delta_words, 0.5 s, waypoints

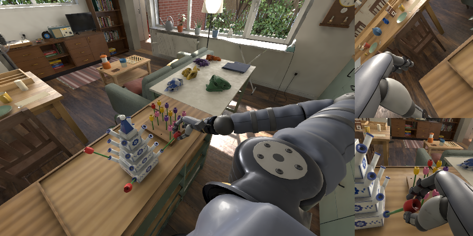R 0 476 401, -56 82 -8, -44 -21 87, 19, tips 14 28 125, 24 62 125, 6 62 126, -10 43 56, -22 42 51. L -553 252 42, 0 100 0, 72 0 -70, 96, tips 15 12 123, 21 -106 124, 4 -106 125, -13 -107 122, -28 -104 102. Base. Head -46 43. Camera 707, 0 68 73, 100 0 0

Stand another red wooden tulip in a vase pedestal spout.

R left 20 down 29 near 3 tipaway 0 close 15t501513497i499495499m500492497r500500500l501500501 L right 0 B500500500 E500500
